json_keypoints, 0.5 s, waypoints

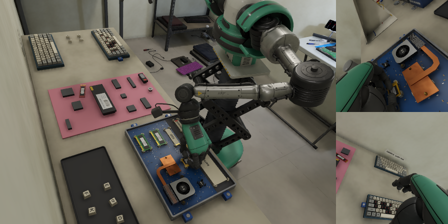R 488 -88 291, 0 0 -100, 100 0 0, 96, tips 15 -12 123, 21 106 124, 4 106 125, -13 107 122, -28 104 102. L 355 535 19, 0 0 -100, 35 -94 0, 0, tips 17 -36 105, 19 -58 106, 6 -44 75, -10 -40 66, -22 -39 60. Base. Camera 568 937 620, -21 -71 -67, -98 16 14
{"right": {"points": [487.9, -88.3, 410.6, 430.2, -88.0, 290.5, 546.2, -88.1, 290.7], "thumb": [14.9, -12.0, 123.1], "index": [21.1, 105.7, 124.2], "middle": [3.9, 106.3, 125.3], "ring": [-12.5, 106.7, 121.6], "little": [-28.1, 104.4, 102.2]}, "left": {"points": [354.6, 534.0, 139.4, 358.6, 525.3, 19.3, 351.5, 544.0, 19.4], "thumb": [17.4, -36.0, 105.0], "index": [18.6, -57.8, 105.9], "middle": [6.4, -43.6, 74.5], "ring": [-9.7, -40.0, 66.3], "little": [-21.6, -39.2, 59.9]}, "base": [0.0, 0.0, 0.000]}

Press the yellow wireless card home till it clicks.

{"right": {"points": [489.4, -86.5, 410.1, 431.5, -86.3, 290.0, 547.5, -86.5, 290.1]}, "left": {"points": [355.5, 534.5, 138.9, 358.7, 524.7, 18.9, 351.7, 543.4, 18.9], "thumb": [17.9, -35.0, 105.5], "index": [18.3, -58.9, 107.4], "middle": [6.4, -43.6, 72.5], "ring": [-9.7, -40.0, 64.8], "little": [-21.2, -39.2, 58.9]}}
